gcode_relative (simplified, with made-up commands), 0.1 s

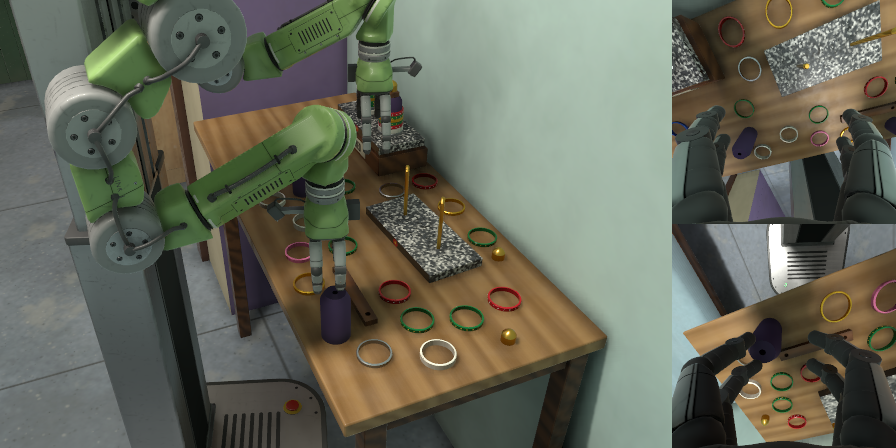R 238 -143 919, 0 0 -100, 0 100 0, 58, tips 18 -39 147, 18 35 146, -18 35 146, -18 -35 146. L 343 181 1010, 0 0 -100, 0 -100 0, 126, tips 18 74 147, 18 -74 147, -18 -74 147, -18 74 147. Base. Camera 216 -999 1617, 3 82 -58, 100 -5 -2

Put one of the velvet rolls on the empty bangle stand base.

T1 G91 G1 X3.6 Y-10.7 Z-1.3 A0.0 B0.0 C0.0 S64.1
